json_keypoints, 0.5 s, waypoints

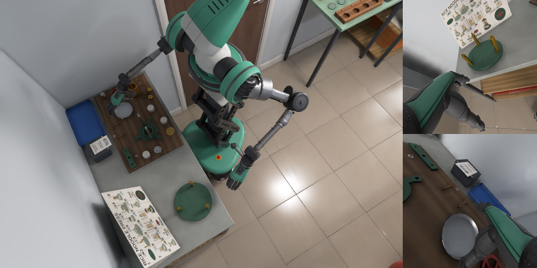R 456 -380 57, 0 -1 -100, 100 7 0, 96, tips 15 -33 109, 21 126 110, 4 127 112, -12 127 107, -30 122 87. L 234 441 119, -1 0 -100, -98 -17 1, 96, tips 15 12 123, 21 -106 124, 4 -106 125, -13 -107 122, -28 -104 102. Base. Camera 550 653 1609, -21 -33 -92, -76 64 -5
{"right": {"points": [455.5, -378.5, 177.1, 397.9, -383.8, 57.0, 513.7, -375.8, 57.2], "thumb": [15.3, -33.1, 109.5], "index": [21.3, 126.1, 110.0], "middle": [4.1, 127.3, 111.6], "ring": [-12.5, 127.0, 107.2], "little": [-29.8, 122.4, 86.7]}, "left": {"points": [235.7, 440.9, 239.4, 177.2, 430.8, 120.1, 291.4, 450.8, 118.7], "thumb": [15.1, 12.0, 123.1], "index": [21.1, -105.7, 124.2], "middle": [4.0, -106.2, 125.3], "ring": [-12.5, -106.9, 121.6], "little": [-28.1, -104.4, 102.2]}, "base": [0.0, 0.0, 0.000]}

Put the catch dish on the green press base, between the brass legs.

{"right": {"points": [456.9, -375.8, 152.2, 399.3, -381.2, 32.1, 515.0, -373.2, 32.3], "thumb": [15.3, -30.1, 112.5], "index": [21.3, 124.1, 112.0], "middle": [4.1, 123.3, 114.6], "ring": [-12.5, 126.0, 109.2], "little": [-28.8, 119.4, 89.7]}, "left": {"points": [235.6, 441.0, 239.4, 177.1, 430.8, 120.0, 291.3, 450.8, 118.7]}}
